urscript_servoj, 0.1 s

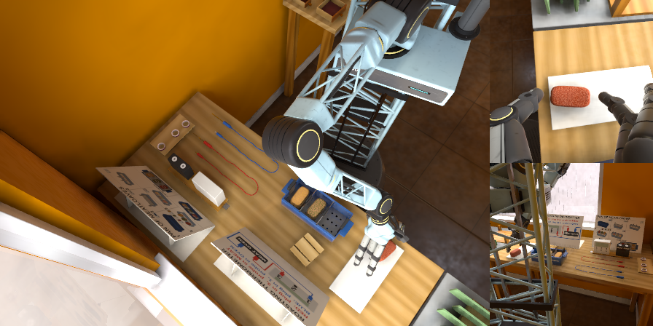R joints 15 86 35 118 10 -30 1, 525 293 85, 22 45 -86, 91 -42 1, 104, tips 0 -64 176, 30 124 157, 0 62 178, -30 124 157. Torso joints 890. Base. Camera 950 11 1526, -33 -22 -92, -43 90 -6
servoj([0.2697, 1.5085, 0.6085, 2.0580, 0.1802, -0.5286, 0.0134])
rq_move(82)
set_thumb([0.000, -0.064, 0.176])
set_index([0.030, 0.124, 0.157])
set_middle([0.000, 0.062, 0.178])
set_ring([-0.030, 0.124, 0.157])
set_torso([0.890])
set_base([0.000, 0.000, 0.0000])

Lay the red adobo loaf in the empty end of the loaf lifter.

servoj([0.2693, 1.5125, 0.6093, 2.0562, 0.1823, -0.5350, 0.0179])
rq_move(80)
set_thumb([0.000, -0.065, 0.176])
set_middle([0.000, 0.063, 0.178])
set_base([0.000, 0.000, 0.0002])
